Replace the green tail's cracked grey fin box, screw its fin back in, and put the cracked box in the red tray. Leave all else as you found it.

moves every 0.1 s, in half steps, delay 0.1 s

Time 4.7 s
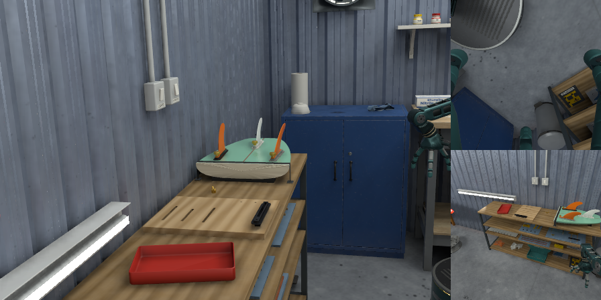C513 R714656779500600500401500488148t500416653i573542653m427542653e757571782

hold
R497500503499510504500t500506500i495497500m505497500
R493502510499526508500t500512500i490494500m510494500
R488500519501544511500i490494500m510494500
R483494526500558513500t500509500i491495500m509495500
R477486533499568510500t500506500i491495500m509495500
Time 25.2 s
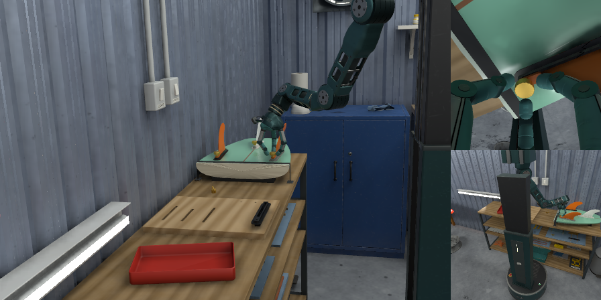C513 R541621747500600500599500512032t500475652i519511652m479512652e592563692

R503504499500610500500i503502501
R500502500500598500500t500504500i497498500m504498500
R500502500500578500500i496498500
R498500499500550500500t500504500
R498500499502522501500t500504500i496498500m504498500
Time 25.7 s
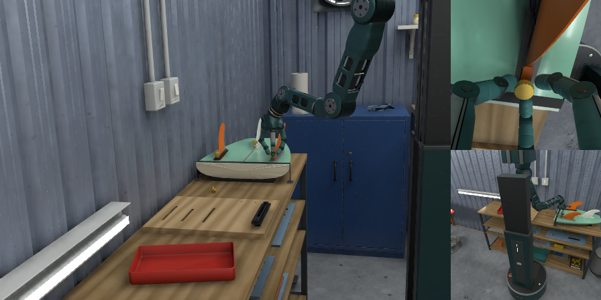C513 R541621747500600500578500437026t500479652i518510652m482511652e594567683

Rt500501500i499500500m501500500
R500500500t500503499i496498498m505497498
Rt500506497i492495496m509495496
Rt500504498i495497497m506496497
Rt500504498i494497497m507496496
Rt500505498i493496497m508495496
Rt500506497i492496496m509495495
R499498502
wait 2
R499498502500474500500t500505498
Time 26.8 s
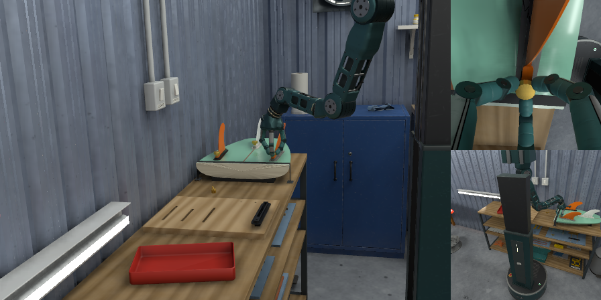C513 R541622747500600500576500435020t500482651i515509651m483510652e594567682

R500498500500446500500
R500498500500420500500t500506497m510494495
R500498500500400500500t500507497i491495495m511493495
R500498500500392500500t500506497i492495496m509494495
R502498501502390501500t500507497i491495495m511494495
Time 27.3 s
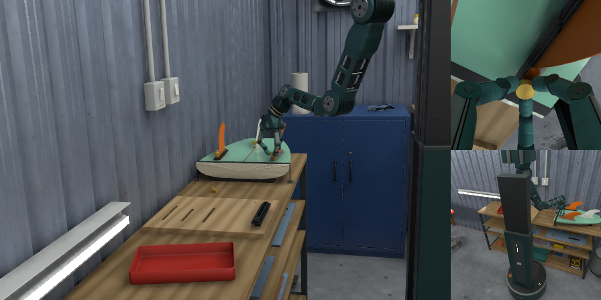C513 R541622747500600500599500487020t500481651i515509651m484509651e593565688

R502498501502390501500t500509496i489494494m512493494
R502498501502390501500m513492493
R502498501504390501500i489493494m512492493
R502498501504390499500
R501498503503390497500
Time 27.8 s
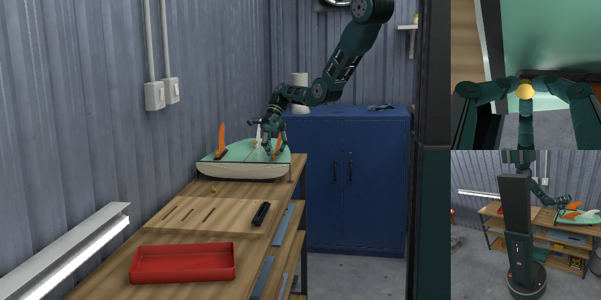C513 R541622747498600503553499585020t500481651i515508651m484509651e584552705

R501498503503390497500
R501498503503390497500
R501498503506390495500
R501498503506390495500
R501498503504390495500
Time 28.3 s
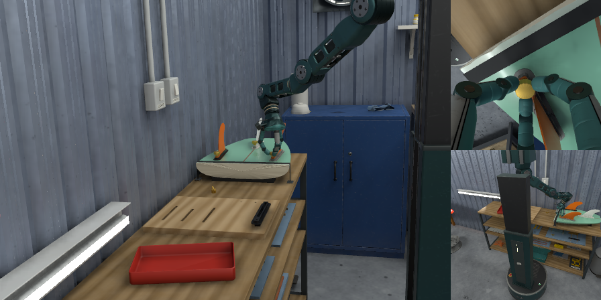C513 R541622746497600503462496592020t500482651i515509651m484509651e572539712

R501498503503390497500
R501498503505392497500
R501498503505390497500
R501498503504390495500
R499498504504390495500
